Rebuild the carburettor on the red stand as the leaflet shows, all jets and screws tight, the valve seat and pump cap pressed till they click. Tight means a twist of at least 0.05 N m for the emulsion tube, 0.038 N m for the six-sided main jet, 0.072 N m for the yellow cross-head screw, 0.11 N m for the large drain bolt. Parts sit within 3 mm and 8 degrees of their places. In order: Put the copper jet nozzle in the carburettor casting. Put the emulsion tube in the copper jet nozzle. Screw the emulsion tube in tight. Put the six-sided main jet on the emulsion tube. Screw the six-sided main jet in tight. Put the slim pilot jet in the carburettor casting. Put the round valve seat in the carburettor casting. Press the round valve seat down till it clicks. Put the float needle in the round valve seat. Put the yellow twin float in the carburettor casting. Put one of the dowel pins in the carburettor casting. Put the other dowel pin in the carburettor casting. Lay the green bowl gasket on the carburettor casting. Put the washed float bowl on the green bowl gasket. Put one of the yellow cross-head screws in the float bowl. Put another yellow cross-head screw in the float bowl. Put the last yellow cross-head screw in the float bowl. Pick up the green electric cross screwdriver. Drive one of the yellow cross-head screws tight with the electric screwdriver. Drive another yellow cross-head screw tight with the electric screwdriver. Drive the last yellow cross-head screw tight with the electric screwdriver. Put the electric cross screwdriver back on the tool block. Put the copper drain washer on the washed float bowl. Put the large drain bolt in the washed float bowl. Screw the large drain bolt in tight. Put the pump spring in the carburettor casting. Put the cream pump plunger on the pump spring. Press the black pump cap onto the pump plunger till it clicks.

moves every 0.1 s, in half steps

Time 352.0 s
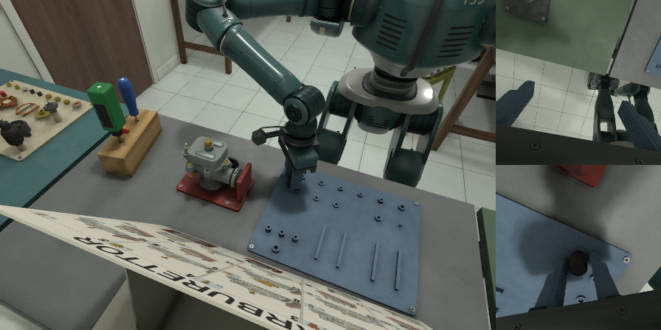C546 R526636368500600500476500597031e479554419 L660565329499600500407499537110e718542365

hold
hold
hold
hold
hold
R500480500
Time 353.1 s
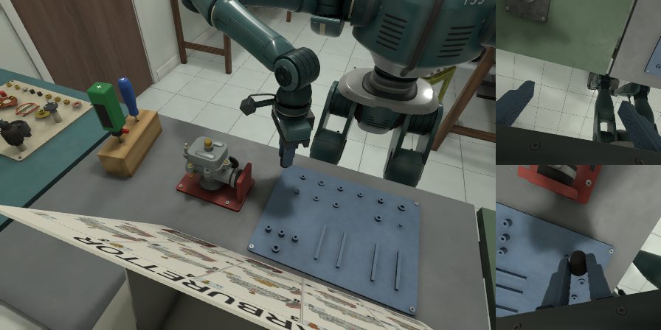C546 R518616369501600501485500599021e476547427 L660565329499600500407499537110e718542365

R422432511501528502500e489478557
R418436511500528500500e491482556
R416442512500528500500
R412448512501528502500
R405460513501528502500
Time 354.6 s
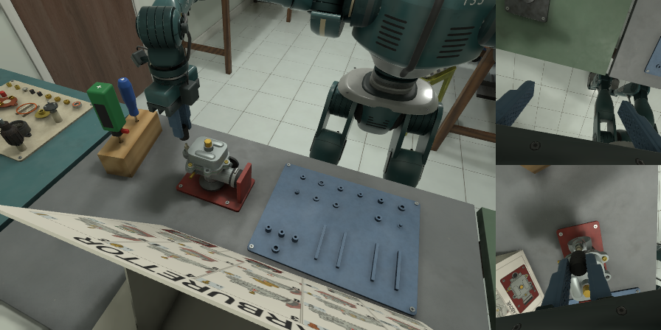C546 R464604376501600501540499592021e472548449 L660565329499600500407499537110e718542365

R500524500
R500512500
hold
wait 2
R501504502498500501500
R503508501
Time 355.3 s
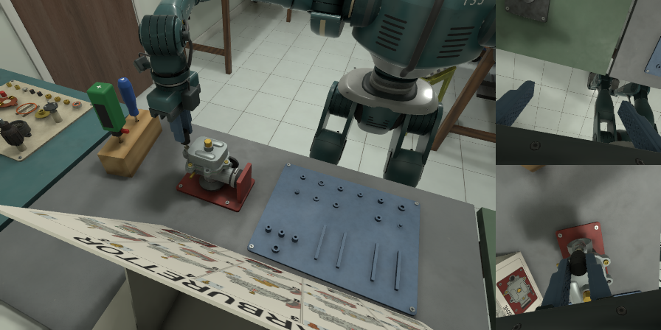C546 R464606376500600501540499592021e472549450 L660565329499600500407499537110e718542365

R503508501
R500506500
R500506500
R500506500
R500506500
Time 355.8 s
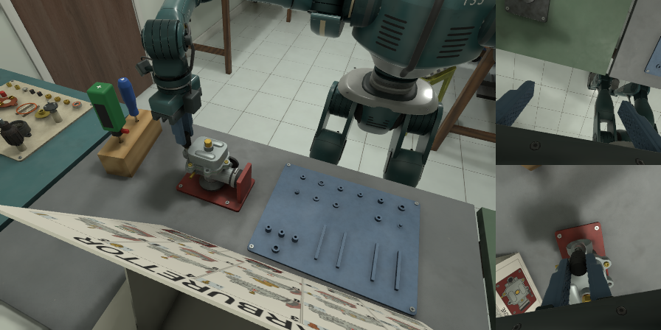C546 R465608376500600500540500592021e472549450 L660565329499600500407500537110e718542365

R500506500
R501508502
R501508502
R500506500
R500506500
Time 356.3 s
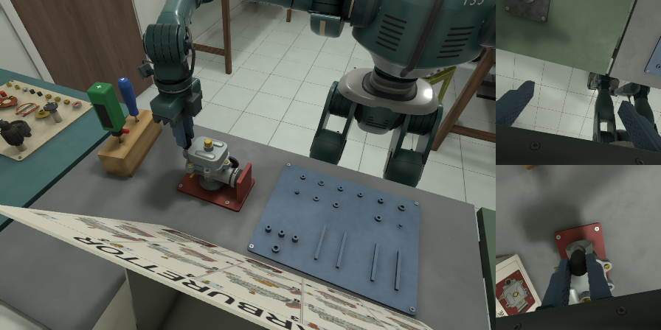C546 R465610376500600500540500592021e472550450 L660565329499600500407500537110e718542365

R500506500
R500506500
R499506498
R499508498
R500508500
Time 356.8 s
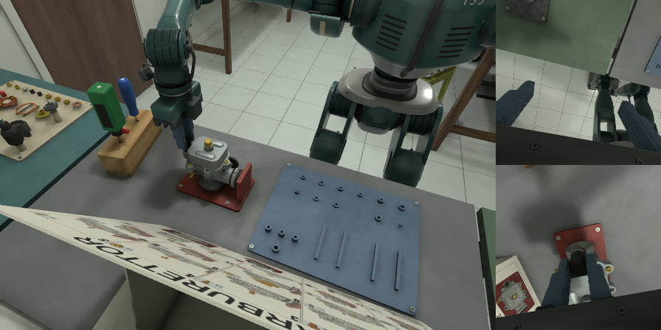C546 R465612376500600500540500592021e472550450 L660565329499600500407499537110e718542365

R501506502
R500506500
R500506500
R500508500
R500508500
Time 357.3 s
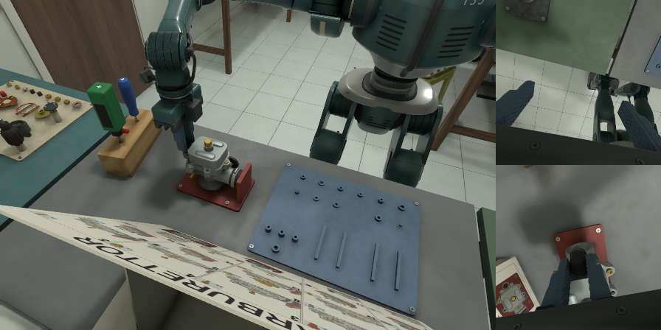C546 R465613376500600500540500592021e472551450 L660565330499600500407499537110e718542365

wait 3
R500502500
R500506500
R500508500
R500510500
R500512500
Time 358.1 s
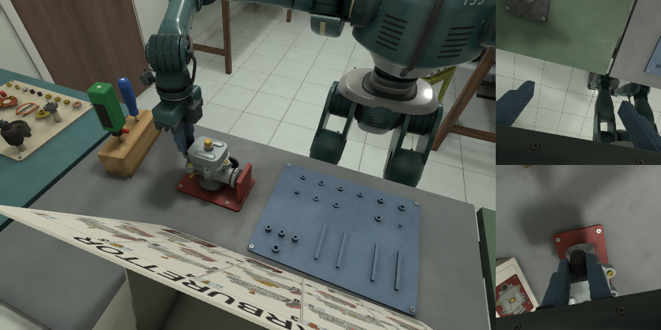C546 R464614376500600500540500592021e472551450 L660565330499600500407499537110e718542365

R500514500
R503514501
R503518501
R503520501
R499502498
R500502500
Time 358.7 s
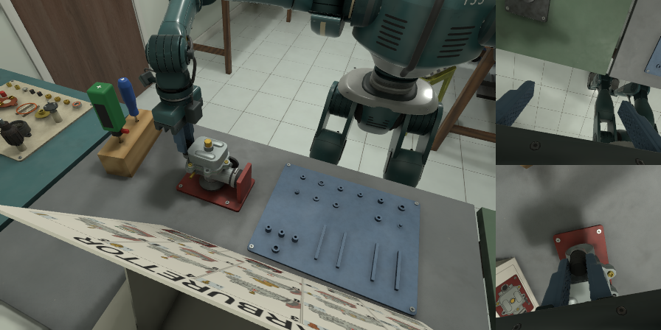C546 R464614376500600500540500592021e472551450 L660565330499600500407499537110e718542365

hold
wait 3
R502502499
R503498501
R503496501
R503492501
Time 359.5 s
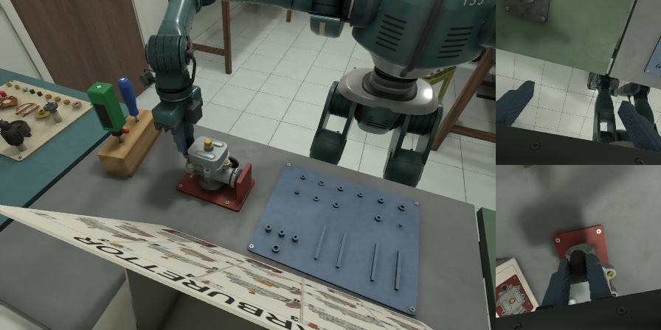C546 R464614376500600500540500592021e472551450 L660565329499600500407500537110e718542365

R503490501
hold
hold
R502492499
hold
R503494501
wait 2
R503496501
R503500501500500500510
R503500501500500500508
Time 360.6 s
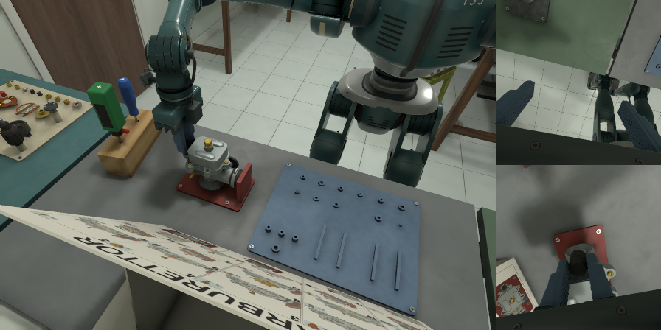C546 R465614376500600500540500592028e472551450 L660565329499600500407500537110e718542365

hold
hold
hold
hold
R500484500
R500464500
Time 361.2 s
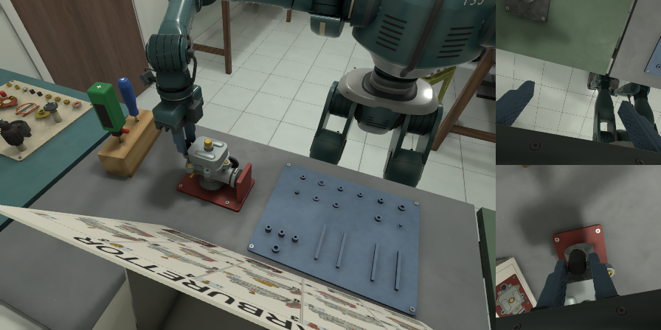C546 R465613376500600500540500592029e472551450 L660565329499600500407500537110e718542365

R502440499
R507422496500500500531
R527422486
R545434479
R550450479
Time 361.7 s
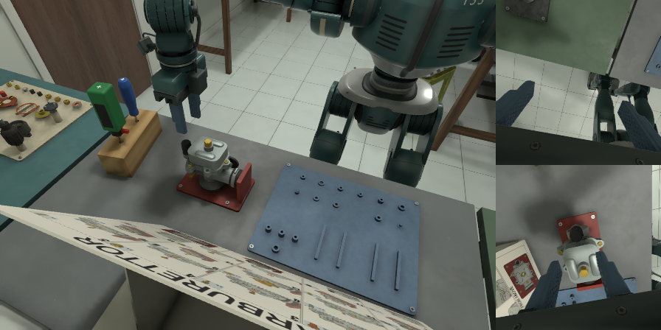C546 R470595374500600500540500592050e473546448 L660565329499600500407500537110e718542365

R544464482
R531476486e504482487
R518486491
R509494495
hold
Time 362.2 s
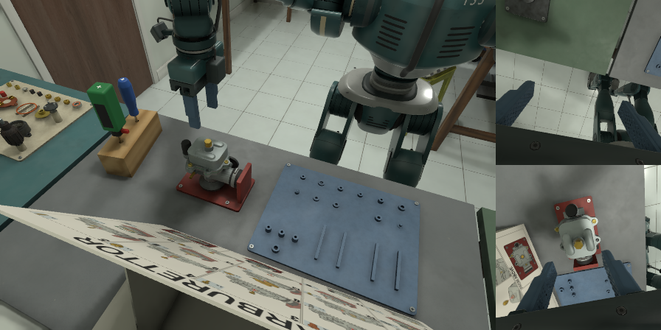C546 R478589370500600500540500592060e473542444 L660565329499600500407500537110e718542365

hold
hold
hold
hold
hold
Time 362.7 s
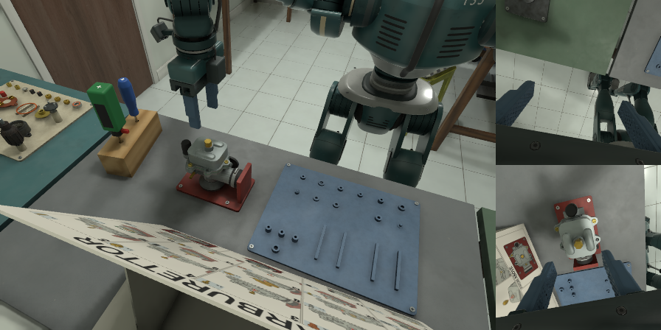C546 R478589370500600500540500592060e473542444 L660565329499600500407500537110e718542365

hold
hold
hold
hold
hold
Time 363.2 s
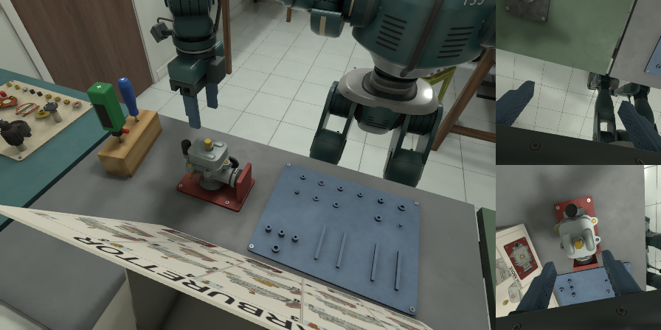C546 R478589370500600500540500592060e473542444 L660565329499600500407499537110e718542365

done
